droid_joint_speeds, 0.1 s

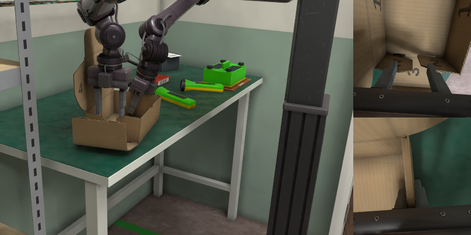R joints 54 18 -102 85 -46 -47 134, 425 0 24, 34 5 -94, 15 -99 0, 9. L joints 52 50 -82 102 -72 -28 54, 388 209 87, 1 0 -100, -99 -14 -1, 54. Torso joints 856. Base. Camera -151 1158 458, 32 -89 -33, -93 -36 4

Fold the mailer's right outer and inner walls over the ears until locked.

[0.00, -0.02, 0.01, -0.03, 0.00, 0.02, -0.01, 1.00, -0.06, -0.02, -0.02, -0.09, 0.09, 0.01, -0.06, 0.50, -0.001, 0.000, 0.000, 0.00]
